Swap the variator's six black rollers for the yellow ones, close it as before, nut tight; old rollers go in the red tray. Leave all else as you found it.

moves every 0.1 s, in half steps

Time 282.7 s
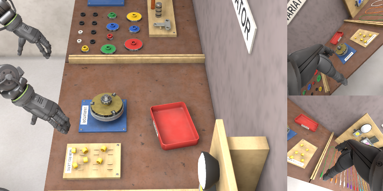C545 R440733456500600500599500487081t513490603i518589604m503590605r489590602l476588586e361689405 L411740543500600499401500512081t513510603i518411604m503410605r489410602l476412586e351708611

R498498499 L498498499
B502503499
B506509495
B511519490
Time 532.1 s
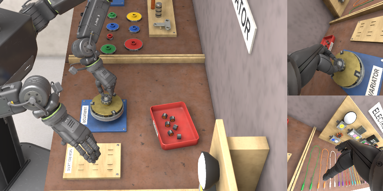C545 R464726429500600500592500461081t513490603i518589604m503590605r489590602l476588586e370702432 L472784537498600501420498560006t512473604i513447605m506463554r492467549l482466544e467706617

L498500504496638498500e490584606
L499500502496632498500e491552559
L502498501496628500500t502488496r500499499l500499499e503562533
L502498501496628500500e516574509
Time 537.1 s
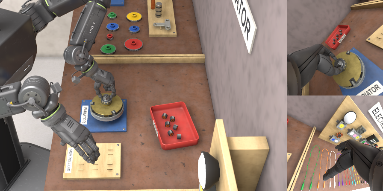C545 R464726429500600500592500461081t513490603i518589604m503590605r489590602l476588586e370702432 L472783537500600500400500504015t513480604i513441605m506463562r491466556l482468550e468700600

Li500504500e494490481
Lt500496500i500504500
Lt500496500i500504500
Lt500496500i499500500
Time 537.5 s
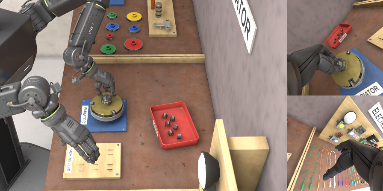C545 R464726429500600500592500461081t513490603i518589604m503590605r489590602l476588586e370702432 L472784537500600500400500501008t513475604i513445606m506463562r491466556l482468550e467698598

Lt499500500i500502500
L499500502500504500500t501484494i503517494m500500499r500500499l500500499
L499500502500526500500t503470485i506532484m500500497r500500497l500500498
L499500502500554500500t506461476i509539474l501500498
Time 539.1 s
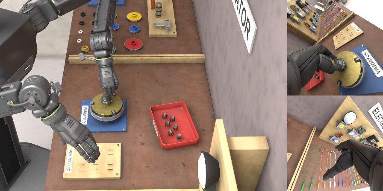C545 R464726429500600500592500461081t513490603i518589604m503590605r489590602l476588586e370702432 L472784537501600500477500597004t516471604i513447605m506462553r492465548l482466543e466718631

L496498498499550502500t502463477r500499499l500499499
L496498498499550502500
L496498498500548500500
L496498498500550500500
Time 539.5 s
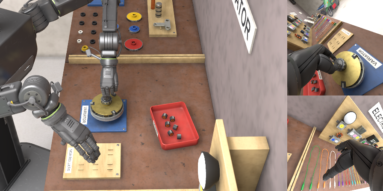C545 R464726429500600500592500461081t513490603i518589604m503590605r489590602l476588586e370702432 L472784537501600500504500600004t516471604i513447605m506462553r492464547l482465542e467720632

L496498498500550500500
L496498498500550500500
L495498497499550502500
L495498497499550502500t499463477e515516476
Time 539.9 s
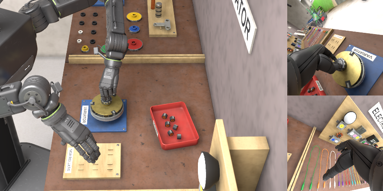C545 R464726429500600500592500461081t513490603i518589604m503590605r489590602l476588586e370702432 L473784537501600500531500595004t519471604i513447605m506462553r492464547l482465542e468724630

L494498499501552503500
L494498499502548501500
L494498499502536501500
Lt495464477i509539473
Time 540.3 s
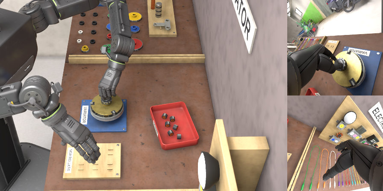C545 R464727429499600500592500461081t513490603i518589604m503590605r489590602l476588586e369702432 L473784537500600500552500585003t521471603i513447605m506462553r492464547l482465542e470726627

hold
Lt493464478
hold
Lt492464477i508539473
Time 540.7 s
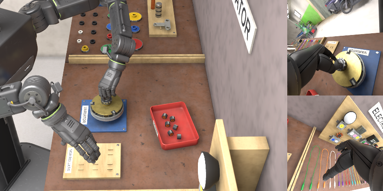C545 R464726429500600500592500461081t513490603i518589604m503590605r489590602l476588586e369702432 L473784537500600499554500584003t521471603i513447605m506462553r492464547l482465542e471727626

Lt496480492i504523490
L493496501t501500500i500501500
Lt500501500i500499500
Lt499501500i500498500
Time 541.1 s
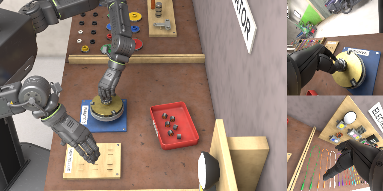C545 R464726429500600500592500461081t513490603i518589604m503590605r489590602l476588586e369702432 L472784537500600500554500584007t522473604i513445605m506462553r492464547l482465542e471727626

Lt499501499i500498499
Li500498500
L497490501t496511500i500492500m500501503r500500501l500501503
L497472501t494515501i500486501m500500505r500502505
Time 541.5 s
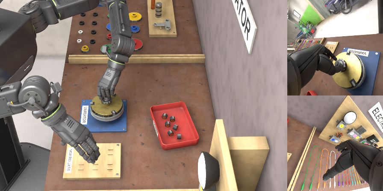C545 R464726429500600500592500461081t513490603i518589604m503590605r489590602l476588586e370702432 L472783537500600500554500584016t519479604i513439605m506463555r492464548l482466544e471727626

L497444501t494513501i500489500m499500505r500501504l501502505
L499414502t495507500i500496500m499500505l500501502
L499400502t497503500m500501504r500500502l500500501e490460501
L499404502t498501500m500501503l500500501
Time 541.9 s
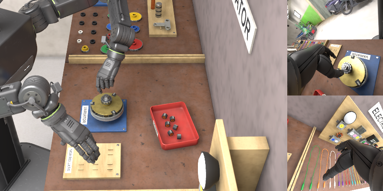C545 R464726429500600500592500461081t513490603i518589604m503590605r489590602l476588586e370702432 L472770537500600500554500584029t514489604i513432605m505463561r492465552l482467547e470723627

L496426503r500500502
L497450501m500500501r500500502l500500501
L497470501i500499500l500500501
Ll500500501
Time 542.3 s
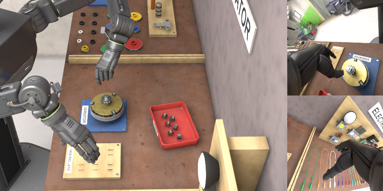C545 R464726429500600500592500461081t513490603i518589604m503590605r489590602l476588586e370702432 L472762537500600500554500584029t513490604i513432605m505463562r492466554l482467548e469719627

Lr500501501l501500502
hold
hold
hold
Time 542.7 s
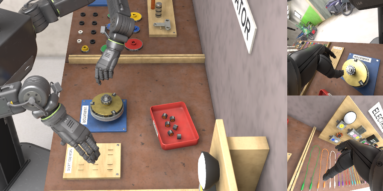C545 R464726429500600500592500461081t513490603i518589604m503590605r489590602l476588586e370702432 L472761537500600500554500584029t513490604i513432605m505463562r492466555l482467550e469718627

hold
L497500501
hold
hold
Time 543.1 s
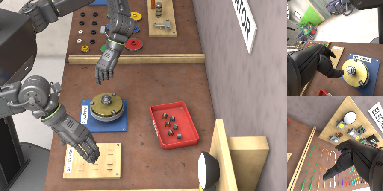C545 R464726429500600500592500461081t513490603i518589604m503590605r489590602l476588586e370702432 L472761537500600500554500584029t513490604i513432605m505463562r492466555l482467550e469718627

done
